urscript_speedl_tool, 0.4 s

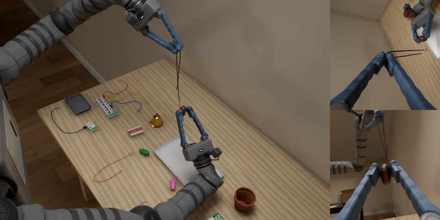R 104 756 763, -37 -65 67, 87 0 49, 22. L 65 542 830, 74 60 -32, -58 80 15, 0. Camera 1830, 3 70 71, 100 -5 0

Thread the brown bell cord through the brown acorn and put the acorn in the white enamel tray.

speedl(in_tool([0.000, 0.000, 0.000, 0.00, 0.00, 0.00]), a=5) # right
rq_move(252) # right
speedl(in_tool([0.000, 0.000, 0.000, 0.00, 0.00, 0.00]), a=5) # left
rq_move(255) # left
